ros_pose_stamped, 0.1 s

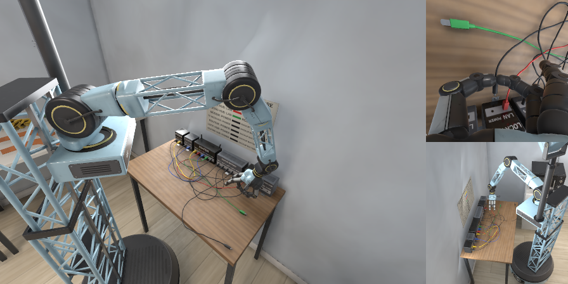R 701 51 46, -25 21 -94, -60 73 33, 0, tips 0 -14 158, 30 95 176, 0 7 160, -30 94 176. Base. Camera 322 -640 881, 22 81 -55, 97 -23 5
pose: {position: {x: 0.7011, y: 0.0512, z: 0.0459}, orientation: {x: 0.336, y: -0.927, z: -0.146, w: 0.083}}
gripper: {position: 0.0000}
thumb: {thumb_x: 0.0000, thumb_y: -0.0138, thumb_z: 0.1579}
index: {index_x: 0.0303, index_y: 0.0952, index_z: 0.1757}
middle: {middle_x: 0.0000, middle_y: 0.0074, middle_z: 0.1603}
ring: {ring_x: -0.0303, ring_y: 0.0942, ring_z: 0.1763}
base: {forward: 0.0000, left: 0.0000, turn_left: 0.000}

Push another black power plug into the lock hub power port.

pose: {position: {x: 0.7103, y: 0.0566, z: 0.0467}, orientation: {x: 0.340, y: -0.926, z: -0.142, w: 0.087}}
thumb: {thumb_x: 0.0000, thumb_y: -0.0092, thumb_z: 0.1555}
index: {index_x: 0.0303, index_y: 0.0948, index_z: 0.1759}
middle: {middle_x: 0.0000, middle_y: -0.0004, middle_z: 0.1559}
ring: {ring_x: -0.0303, ring_y: 0.0941, ring_z: 0.1764}
